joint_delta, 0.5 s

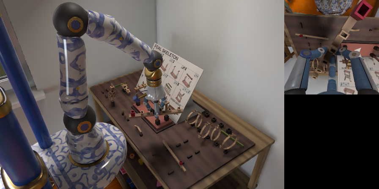R joints 9 2 0 132 0 45 -64, 370 -50 204, 2 -1 -100, 57 82 1, 15, tips 0 -20 147, 11 8 144, -10 8 145. Torso joints 508. Base. Camera -122 -633 833, 48 66 -57, 78 -62 -6

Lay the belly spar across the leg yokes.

R472524538470497501352485t500508497i497496498m503494498 B500500500
